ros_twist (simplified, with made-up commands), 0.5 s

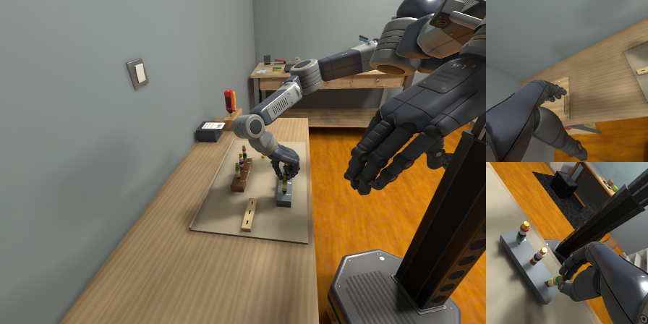R 472 -150 923, 0 0 -100, -100 -7 0, 8, tips 15 35 125, 24 59 125, 7 58 125, -10 40 66, -21 39 60. L 442 231 1206, 0 0 -100, -100 0 0, 96, tips 15 12 123, 21 -106 124, 4 -106 125, -13 -107 122, -28 -104 102. Base. Camera 669 457 1402, -9 -83 -55, -98 15 -8

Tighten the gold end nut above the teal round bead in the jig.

right_twist: {linear: {x: -0.001, y: -0.006, z: 0.000}, angular: {x: 0.00, y: -0.01, z: -1.89}}
right_gripper: {position: 0.000}
right_thumb: {thumb_x: 0.003, thumb_y: 0.018, thumb_z: -0.008}
right_index: {index_x: -0.001, index_y: -0.005, index_z: -0.004}
right_middle: {middle_x: -0.001, middle_y: -0.005, middle_z: -0.005}
right_ring: {ring_x: 0.000, ring_y: 0.000, ring_z: -0.006}
right_little: {little_x: 0.000, little_y: 0.000, little_z: -0.006}
left_twist: {linear: {x: 0.000, y: -0.001, z: 0.000}, angular: {x: 0.00, y: 0.00, z: 0.00}}
left_gripper: {position: 0.096}
left_thumb: {thumb_x: 0.000, thumb_y: 0.000, thumb_z: 0.000}
left_index: {index_x: 0.000, index_y: 0.000, index_z: 0.000}
left_middle: {middle_x: 0.000, middle_y: 0.000, middle_z: 0.000}
left_ring: {ring_x: 0.000, ring_y: 0.000, ring_z: 0.000}
left_little: {little_x: 0.000, little_y: 0.000, little_z: 0.000}
cmd_vel: {linear: {x: 0.000, y: 0.000}, angular: {z: 0.000}}
